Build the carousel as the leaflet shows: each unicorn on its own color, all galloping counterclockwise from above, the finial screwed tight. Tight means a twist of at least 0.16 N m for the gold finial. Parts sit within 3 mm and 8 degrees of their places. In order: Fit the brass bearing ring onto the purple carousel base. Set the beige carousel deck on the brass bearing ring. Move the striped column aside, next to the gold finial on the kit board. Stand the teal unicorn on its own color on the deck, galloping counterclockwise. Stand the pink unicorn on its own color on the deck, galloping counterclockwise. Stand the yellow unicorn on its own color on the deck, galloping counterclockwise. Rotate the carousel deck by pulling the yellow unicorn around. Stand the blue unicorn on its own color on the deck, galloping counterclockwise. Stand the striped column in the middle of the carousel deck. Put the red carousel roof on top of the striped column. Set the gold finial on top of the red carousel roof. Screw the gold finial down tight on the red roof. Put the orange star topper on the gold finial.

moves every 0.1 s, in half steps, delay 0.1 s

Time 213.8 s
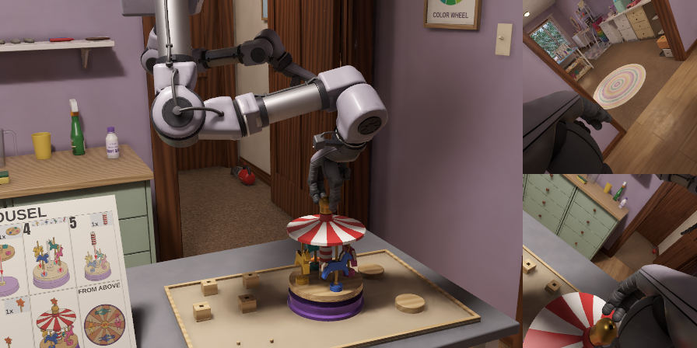C516 R531594531500600500463500593037t515521624i523573625m505573625r489540566l473538559e463546510 L535574690507600500400507494096t515512623i526395624m505394625r484394622l460398603e426535698

hold
R501498502500502500500t500501500i500498500m500499500
R500496500t500505500i500495500m500496500
R500496500500502500500
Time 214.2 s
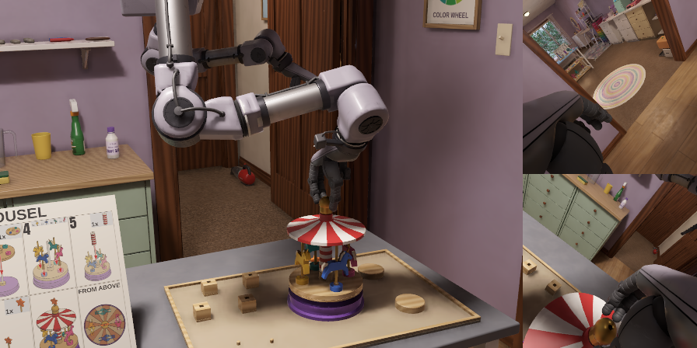C516 R531594532500600500463500593036t515521624i523572625m505572625r489540566l473538559e463546510 L535574690507600500400507494096t515512623i526395624m505394625r484394622l460398603e426535698

R500498500500504500500t500504500i500495500m500496500
Rt500504500i500495500m500496500
R500500500500502500500i500495500m500496500
R500500500500502500500t500499500i500499500m500496500
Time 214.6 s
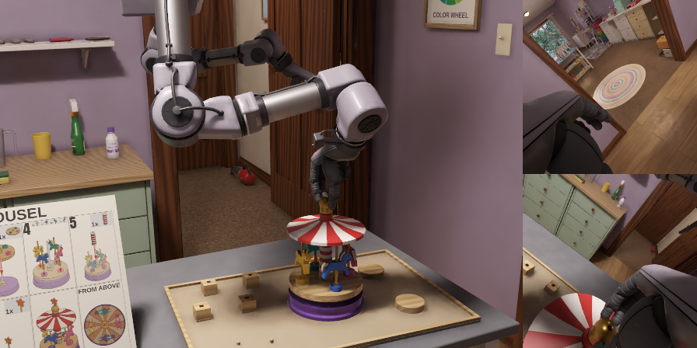C516 R531593531500600500465500594026t515526624i522566626m505567625r489540566l473538559e463546510 L535574690507600500400507494096t515512623i526395624m505394625r484394622l460398603e426535698

R500500500500504500500m500496501
Rm500496501
R500500500500502500500t500501500i500498500m500500499
R499500498500502500500t501513497i499493498m500495497r500500499l500500499
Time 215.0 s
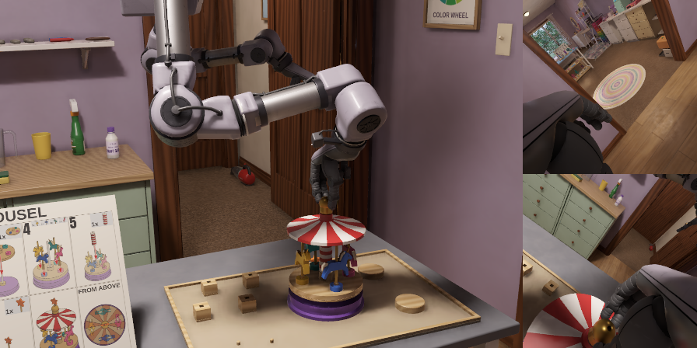C516 R531593532500600500467500594025t515524624i522566626m505563626r489540566l473538559e462546509 L535574690507600500400507494096t515512623i526395624m505394625r484394622l460398603e426535698

R501502497500504500500t502522494i499489497m500491496r500500497l500500497
Rt503523493i499487496m500490496
R500500500500502500500t503523492i499486495m500489495r500500497l500500498
R500500500500502500500t504526491i499485495m500487495r500500497l500500498
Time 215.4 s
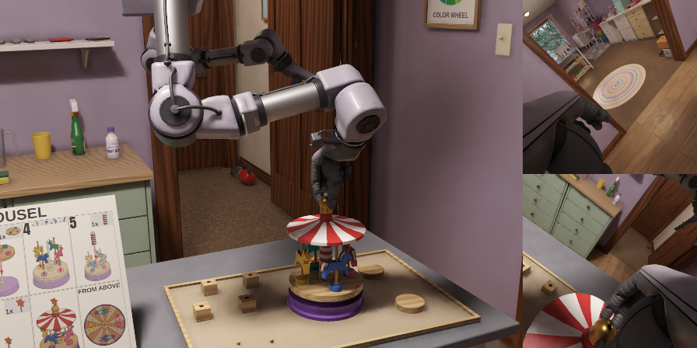C516 R531593531500600500469500595021t514528624i522565625m505563625r489540563l473538556e462546508 L535574690507600500400507494096t515512623i526395624m505394625r484394622l460398603e426535698

Rt504528490i499484494m500487494l500500498
Rr500500497l500500498
Rl500501498
Rt505528489r500501497l500501498
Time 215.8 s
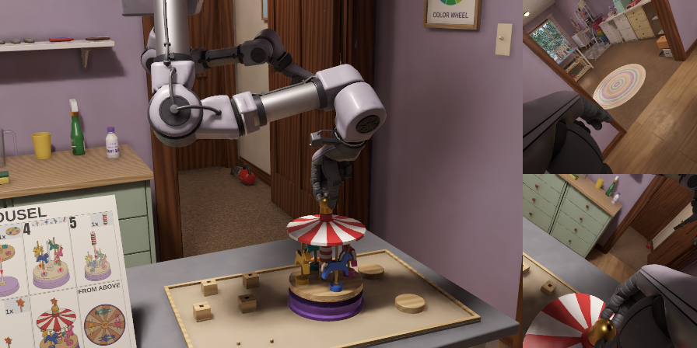C516 R531593531500600500470500595020t514528624i522564625m505562624r489540560l473538554e462545508 L535574690507600500400507494096t515512623i526395624m505394625r484394622l460398603e426535698

R500502500500506500500
R500504500500512500500
R498506501500520500500t505530488i499483494m500487494r500501498l500501499
R498506501500526500500t505532487i498482493m500486493
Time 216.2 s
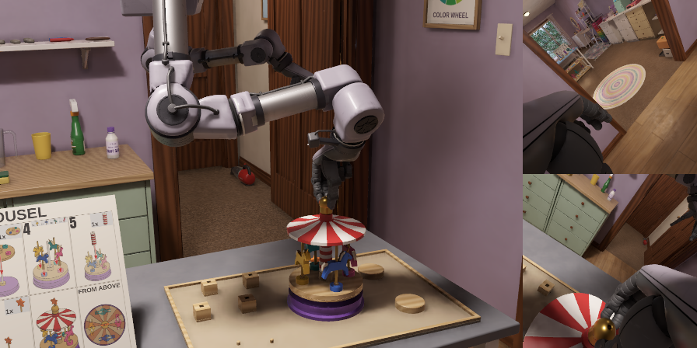C516 R531593531500600500475500597020t514528624i522564625m505562624r488541557l473539552e461545507 L535574690507600500400507494096t515512623i526395624m505394625r484394622l460398603e426535698

R500506500500528500500t506532487m500486494r500501499l500501499
R500506500500528500500t508532487l500501499
R500506500500522500500
R500506500500516500500
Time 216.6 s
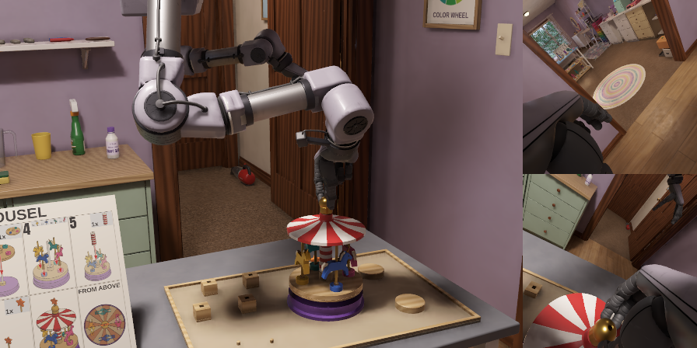C516 R531593531500600500494500600019t510529623i522563625m505562624r488543556l472540551e456543504 L535574690507600500400507494096t515512623i526395624m505394625r484394622l460398603e426535698

R500506500500512500500t511532487
R500500500500498500500
hold
Rt512532487
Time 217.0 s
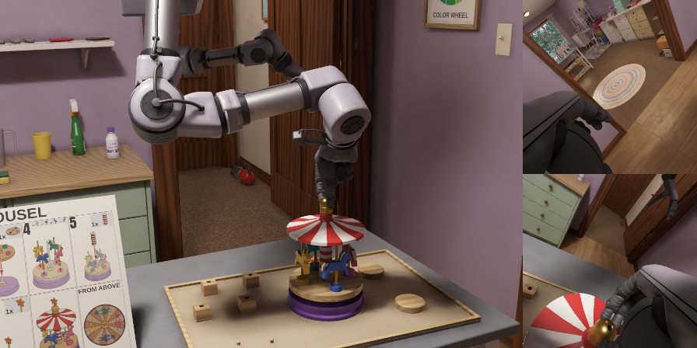C516 R531593531500600500496500600019t511529623i522563625m505562624r488543556l472540551e455542503 L535574690507600500400507494096t515512623i526395624m505394625r484394622l460398603e426535698

R500502500500502500500
hold
Rt510528489i499485495m500489495
Rt504512497i499494498m500495498
R498504501t499500500i500501500m500501500
Rt500499500
hold
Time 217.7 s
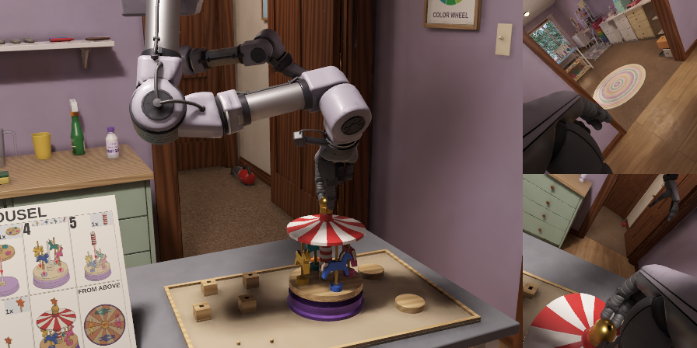C516 R531593532500600500496500600022t510527624i522565625m505563624r488543556l472540551e455543503 L535574690507600500400507494096t515512623i526395624m505394625r484394622l460398603e426535698

Rt501500500i500501500m500501500
Rt501499500i500502500m500502500
Rt502495500i501507500m500507500r500499502l500499502
Rt504491500i501510500m500513500r500499505l500499504
Rt504490500i501511500m500513500r500497506l500499504
Rt502494501i501506501m500508501r500498506l500499505
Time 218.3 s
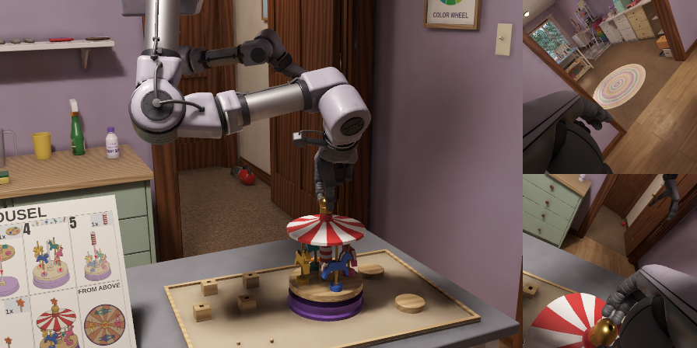C516 R530594532500600500497500600035t512521624i523572625m505571624r488542558l472539553e455543503 L535574690507600500400507494096t515512623i526395624m505394625r484394622l460398603e426535698

Rr500499505l500499504
R502496499l500499503
R502490499t501501500l500499502
R500482500r500500501
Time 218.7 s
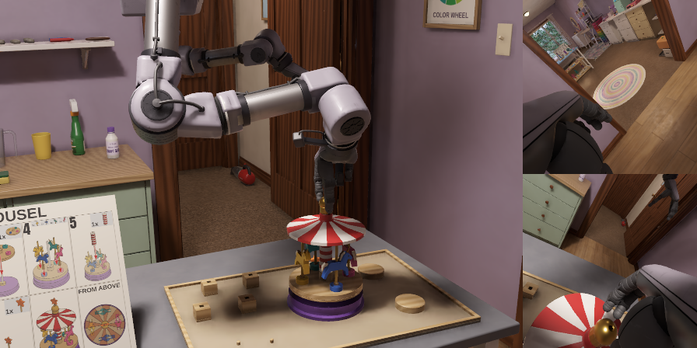C516 R531593532500600500497500600049t514515625i523578626m505579625r489540565l473538558e455543503 L535574690507600500400507494096t515512623i526395624m505394625r484394622l460398603e426535698

R498474501
R500468500500504500500
R502470499502512499500
R501474497502520499500
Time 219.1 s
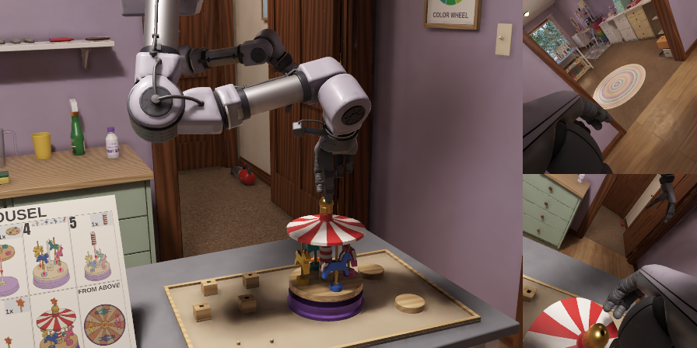C516 R531588531500600500498500600048t515516625i523578626m505579625r489540566l473537559e455541499 L535574690507600500400507494096t515512623i526395624m505394625r484394622l460398603e426535699

R499478494501530497500
R500480491503534497500
R500480489503536497500
R500480489502536495500
